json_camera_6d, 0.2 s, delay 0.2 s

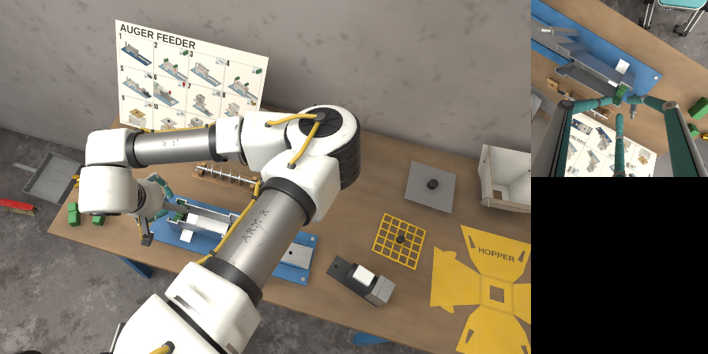R -227 67 874, 11 14 98, -95 -26 15, 33, tips 0 -23 200, 20 12 200, -20 12 200. Base. Camera 933, 4 -46 -89
{"arm": {"position": [-0.227, 0.067, 0.874], "rotation": [-0.279, 0.954, -0.107, -0.954, -0.262, 0.148], "gripper": 0.033, "thumb": [0.000, -0.023, 0.200], "index": [0.020, 0.012, 0.200], "middle": [-0.020, 0.012, 0.200]}, "base": [0.000, 0.000, 0.000]}

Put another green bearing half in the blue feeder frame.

{"arm": {"position": [-0.259, 0.059, 0.862], "rotation": [-0.562, 0.818, -0.120, -0.822, -0.536, 0.194], "gripper": 0.044, "thumb": [0.000, -0.027, 0.200], "index": [0.024, 0.014, 0.200], "middle": [-0.024, 0.014, 0.200]}, "base": [0.000, 0.000, 0.000]}
